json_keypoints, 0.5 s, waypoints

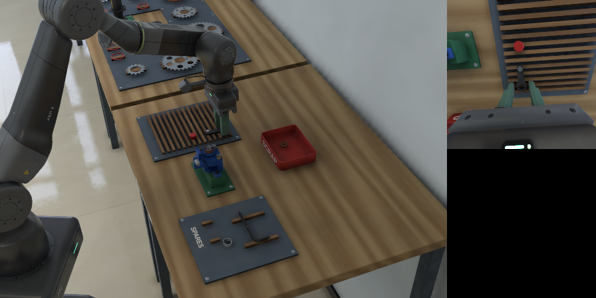R 513 357 20, 0 0 -100, -43 90 0, 30. Base. Camera 662 -853 941, -9 77 -63, 100 8 -5
{"arm": {"points": [513.0, 357.2, 140.3, 524.3, 334.5, 20.3, 502.4, 380.0, 20.2]}, "base": [0.0, 0.0, 0.000]}

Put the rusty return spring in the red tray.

{"arm": {"points": [511.6, 346.1, 168.2, 524.1, 321.6, 48.2, 500.2, 371.4, 48.3]}, "base": [0.0, 0.5, 0.000]}
